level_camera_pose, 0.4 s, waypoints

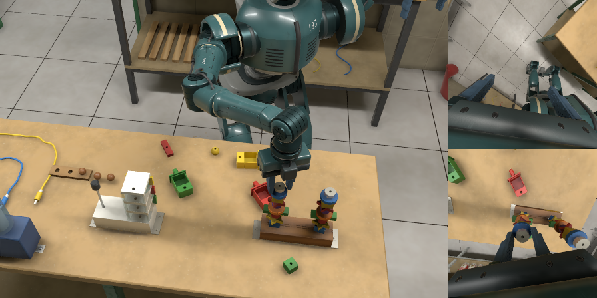R 134 905 684, -1 100 0, 97 0 24, 36. L 561 738 1180, 0 100 0, -93 0 -36, 110. Base. Camera 1114, 0 75 66, 100 0 0
R534726421499600500597500524036 L640684545500600500407500464110 B500500500

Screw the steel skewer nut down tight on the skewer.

R534726421499600501595500532000
